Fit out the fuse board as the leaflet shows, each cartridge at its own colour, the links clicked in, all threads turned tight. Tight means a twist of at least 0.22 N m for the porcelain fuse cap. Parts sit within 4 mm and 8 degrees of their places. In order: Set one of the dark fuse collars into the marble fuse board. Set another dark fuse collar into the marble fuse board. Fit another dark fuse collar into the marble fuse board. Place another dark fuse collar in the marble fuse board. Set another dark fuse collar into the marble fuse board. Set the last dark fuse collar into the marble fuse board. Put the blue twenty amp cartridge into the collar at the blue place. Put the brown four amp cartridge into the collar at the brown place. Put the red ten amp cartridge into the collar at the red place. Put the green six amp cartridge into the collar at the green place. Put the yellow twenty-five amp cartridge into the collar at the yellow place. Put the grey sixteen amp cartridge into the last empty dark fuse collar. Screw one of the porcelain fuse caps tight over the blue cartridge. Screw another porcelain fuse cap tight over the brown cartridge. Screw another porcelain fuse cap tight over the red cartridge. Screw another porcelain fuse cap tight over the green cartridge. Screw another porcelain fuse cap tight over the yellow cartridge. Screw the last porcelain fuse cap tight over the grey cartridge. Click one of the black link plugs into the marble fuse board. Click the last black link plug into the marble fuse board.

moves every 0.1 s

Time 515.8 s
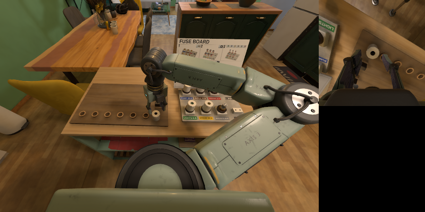C553 R496606328500600500410500456056e578552290 E501553

R498510500
R499506500
hold
hold
hold
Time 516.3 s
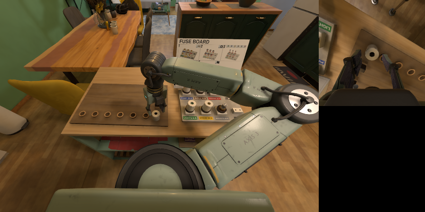C553 R496609328500600500410500456056e578553291 E501553

R500509501
R499518502
R498523502
R499523501
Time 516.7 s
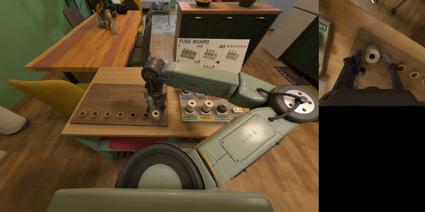C553 R495615329500600500410500456056e578556292 E501553

R500517500
R500509500
R500503500
hold
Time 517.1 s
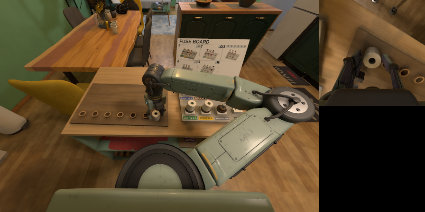C553 R495620329500600500410500456056e578558292 E501553

hold
R500500500500499500481
hold
hold
hold
